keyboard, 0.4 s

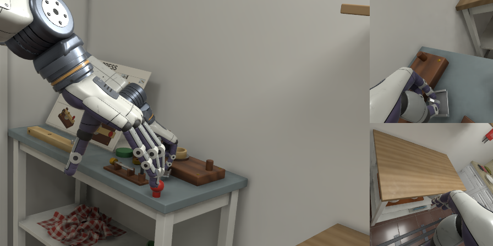R -81 248 680, 0 100 0, 100 0 1, 96, tips 15 -12 123, 21 106 124, 4 106 125, -13 107 122, -28 104 102. L -24 489 1419, 0 100 0, -96 0 -28, 0, tips 15 -34 124, 16 -56 125, 7 -44 66, -10 -40 58, -21 -40 53. Base. Camera 1409, 2 24 97, 100 -8 0

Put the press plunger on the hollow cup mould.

L> d1 r24 w1 x1 middle 0 -1 -1
